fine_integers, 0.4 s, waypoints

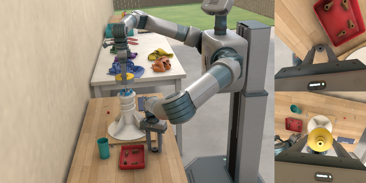R 575 34 330, 0 -1 -100, 3 -100 1, 103. L 445 258 15, 0 0 -100, 90 -43 0, 46. Base. Camera 495 1434 869, 1 -91 -41, -100 2 -8
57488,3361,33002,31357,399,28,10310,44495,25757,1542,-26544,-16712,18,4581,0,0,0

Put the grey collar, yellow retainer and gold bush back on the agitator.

57447,3382,31895,31410,405,-11,9309,44482,25757,1547,-26542,-16708,11,4636,5,-7,-2
